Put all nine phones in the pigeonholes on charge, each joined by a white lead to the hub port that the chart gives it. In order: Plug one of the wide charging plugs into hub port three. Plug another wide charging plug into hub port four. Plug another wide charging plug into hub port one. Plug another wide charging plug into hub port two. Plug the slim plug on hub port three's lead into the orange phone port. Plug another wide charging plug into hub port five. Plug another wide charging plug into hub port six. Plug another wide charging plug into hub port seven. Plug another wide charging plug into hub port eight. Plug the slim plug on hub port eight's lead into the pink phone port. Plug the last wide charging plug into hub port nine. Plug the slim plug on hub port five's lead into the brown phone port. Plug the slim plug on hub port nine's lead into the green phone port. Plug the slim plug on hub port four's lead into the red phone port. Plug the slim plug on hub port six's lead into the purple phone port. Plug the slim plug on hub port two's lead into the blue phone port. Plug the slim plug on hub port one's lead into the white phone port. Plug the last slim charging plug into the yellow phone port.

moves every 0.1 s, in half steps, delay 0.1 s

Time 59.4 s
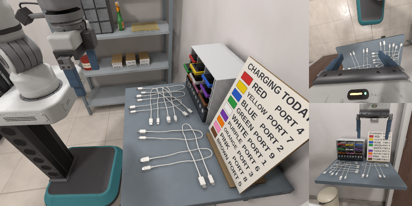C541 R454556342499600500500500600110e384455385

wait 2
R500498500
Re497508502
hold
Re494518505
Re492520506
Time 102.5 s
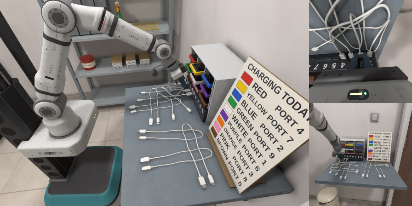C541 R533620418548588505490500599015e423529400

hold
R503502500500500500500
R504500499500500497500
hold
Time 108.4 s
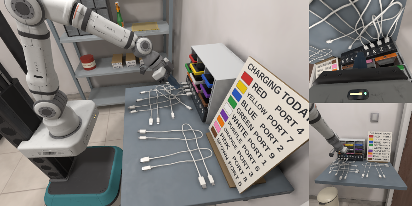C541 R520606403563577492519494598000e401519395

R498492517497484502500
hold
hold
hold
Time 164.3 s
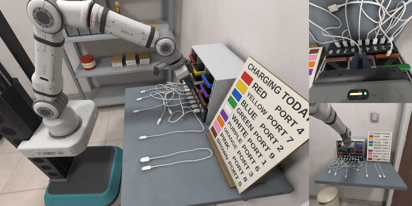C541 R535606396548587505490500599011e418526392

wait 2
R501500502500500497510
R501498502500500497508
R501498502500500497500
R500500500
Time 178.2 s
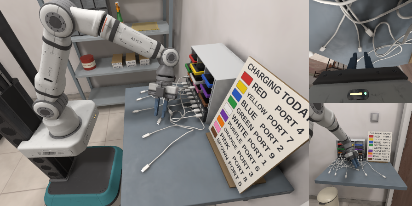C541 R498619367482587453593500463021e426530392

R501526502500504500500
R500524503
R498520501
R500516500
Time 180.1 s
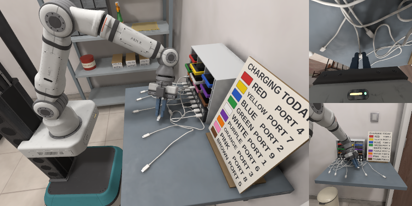C541 R498615369486587453596500472011e422527393

R496462521498410501500
R494478525500398500500
R495480526499398498500
R499480526500398500500
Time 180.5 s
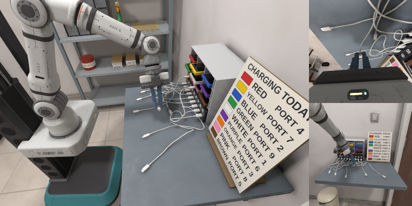C541 R497609373519587454593500537011e402520394

R510480523500398500500
R531480511500408500500
R552480503499418498500
R571480494500424500500
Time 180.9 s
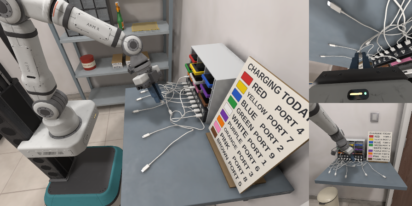C541 R503606376543587475551500586011e393517391

R582480488500428500500
R588480484499432498500
R593492487497438500500
R593502490497444500500
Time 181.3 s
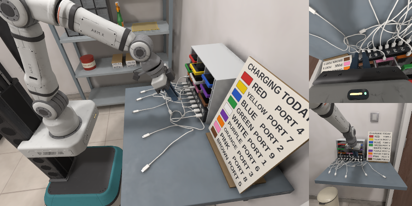C541 R520602374550587497506500600011e404520387

R575514496499464498500
R548518501499484498500
R521512504
hold
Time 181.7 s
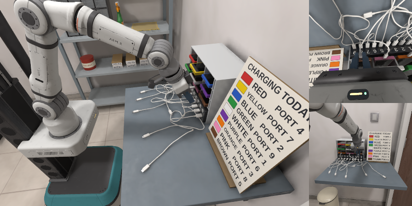C541 R531605374550587505489500599011e416525385

R500502500
hold
hold
R504500502
R508500504
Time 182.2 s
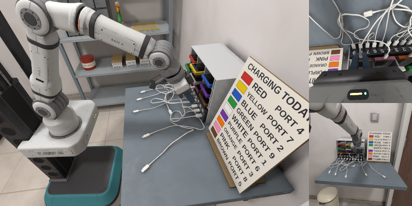C541 R532605374550587505490500599011e416525385

R511500504
R511500502
R511500502
R513500500
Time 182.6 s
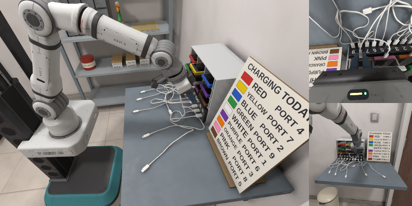C541 R534605375550587505489500599011e418526385

R513500500
R513500500
R511500502
R514500502502500499500
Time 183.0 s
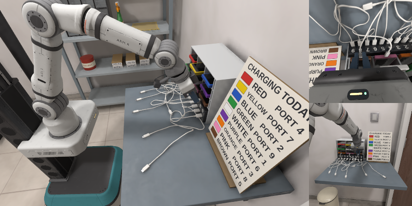C541 R536605375549587505489500599011e420527385

R517500502
R520500503
R520500503
R521500504
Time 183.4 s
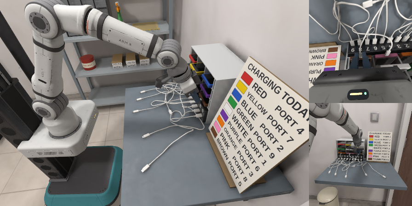C541 R537605375548587505489500599011e422528384

R503502500500500500500
R501500502500500497500
hold
hold
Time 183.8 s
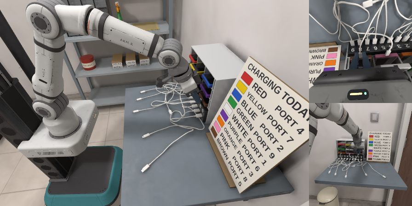C541 R537605375549587505490500599011e421527384

hold
hold
R503500500500500497510
R503500500500500497508
hold
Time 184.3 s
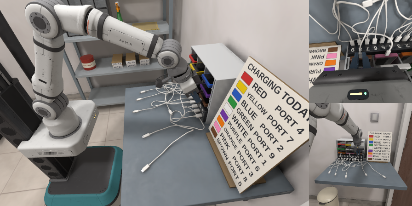C541 R537605375549587505490500599017e421527384

R500500500
R497498500
R489490498
R476480495500502500500
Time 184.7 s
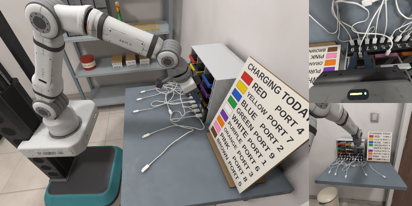C541 R537605375549587505490500599019e420527385

R455468481500516500500
R438466464501536502500
R433482445501562504500
R438500429502584506500
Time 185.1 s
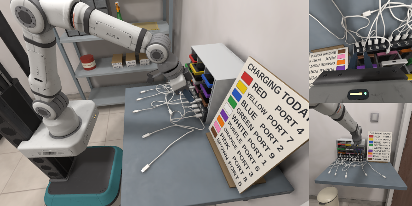C541 R526599368548587494513499599019e410522386

R444514420502596506500
R442514416503600508500
R439514416505602506500
R438516414505604506500
